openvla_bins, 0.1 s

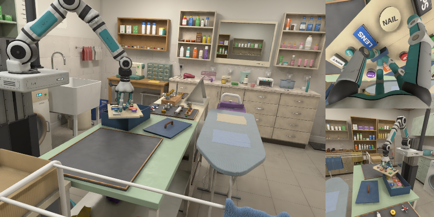R -228 -15 1329, -7 96 26, 97 0 26, 7, tips 0 -12 146, 91 -29 144, 6 9 146, -6 9 146, -91 -29 144. Base. Camera 519, 7 -96 -27

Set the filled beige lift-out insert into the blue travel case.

128 122 146 127 145 133 25 128 128 128 128 128 128 128 128 128 128 128 128 128 128 128 128 128 128
